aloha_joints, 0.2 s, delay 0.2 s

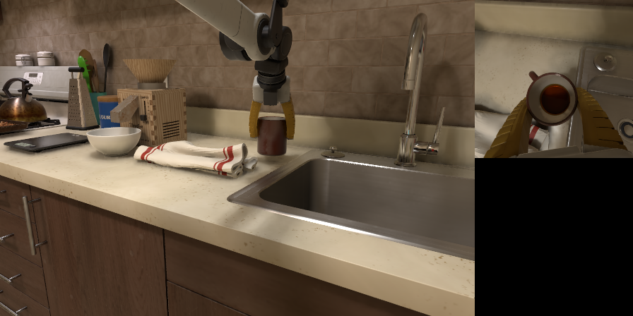R joints -45 69 105 11 64 -24, 627 670 983, 19 43 -88, 92 -39 0, 76. Torso joints 169. Camera 330 -176 1152, 22 94 -25, 97 -23 0
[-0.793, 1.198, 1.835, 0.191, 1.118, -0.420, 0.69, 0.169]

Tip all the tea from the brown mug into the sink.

[-0.693, 1.063, 1.856, 0.283, 1.165, -0.641, 0.48, 0.169]
